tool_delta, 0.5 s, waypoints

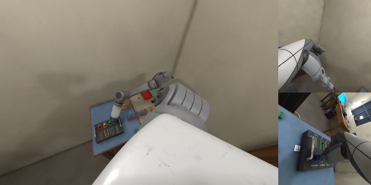R -207 734 364, -37 93 4, -13 0 -99, 0, tips 17 44 134, 18 56 136, 7 48 67, -11 47 59. L -416 65 -308, -13 67 73, 99 11 7, 104, tips 9 10 133, 25 -112 135, 7 -113 135, -11 -113 131. Base. Head -58 47. Camera 822, 0 74 68, 100 0 0

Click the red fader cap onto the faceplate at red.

R512484480503500508521t497480499i498522501m500499508r500496511 L500499500 B500500500
